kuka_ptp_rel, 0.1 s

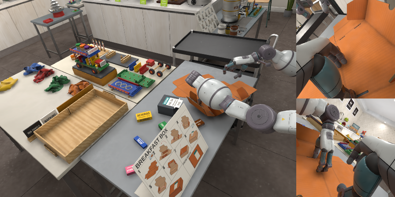R joints 62 31 -24 98 57 -53 -13, 847 -126 145, 35 31 -88, 69 56 47, 39, tips 23 17 145, 22 99 147, 8 54 93. L joints 92 11 -48 38 84 -82 -89, 914 49 23, 10 -4 -99, 21 98 -2, 77, tips 21 -8 153, 29 -106 154, 6 -105 155. Torso joints 439. Base. Camera 384 1021 959, 58 -50 -64, -72 -69 -11

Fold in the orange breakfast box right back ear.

R: PTP_REL {A1 0.55, A2 -1.34, A3 1.01, A4 -1.74, A5 -5.41, A6 -0.77, A7 3.43}
R: GRIP(38.9)
L: PTP_REL {A1 0.06, A2 0.09, A3 0.02, A4 0.22, A5 0.00, A6 -0.06, A7 0.13}
L: GRIP(72.9)
SET_torso({t1 -0.9})
